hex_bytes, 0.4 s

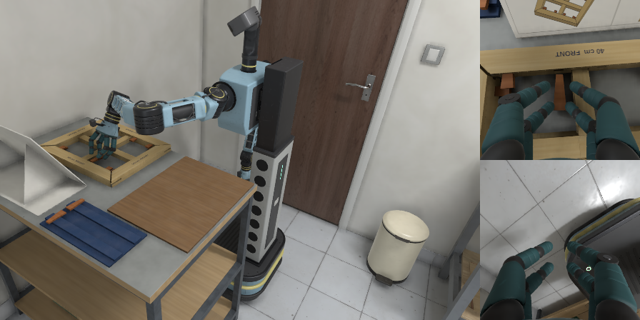R 126 1261 1701, 0 100 0, 44 0 -90, 20, tips 19 -18 131, 19 18 131, -19 18 131, -19 -18 131. L -496 745 1163, -30 85 -44, -83 0 56, 27, tips 19 22 131, 19 -22 131, -19 -16 133, -19 16 133. Base. Camera 1634, 4 53 85, 100 -8 0

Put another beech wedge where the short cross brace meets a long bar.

800800800800800800D298008008008008008008008008008008008008097E88047E37E880FC1D800800800800800800800800800800800800800800800
